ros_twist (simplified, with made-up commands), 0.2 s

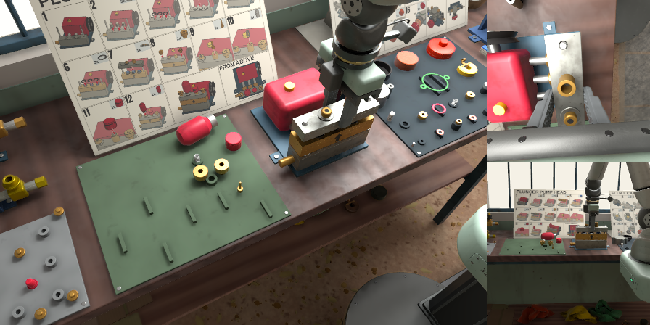R 211 -356 112, -1 0 -100, 0 100 0, 40. Camera 587 5 621, -28 -53 -80, -89 45 1

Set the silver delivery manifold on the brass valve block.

twist: {linear: {x: 0.000, y: 0.000, z: -0.033}, angular: {x: 0.00, y: 0.00, z: 0.00}}
gripper: {position: 0.031}
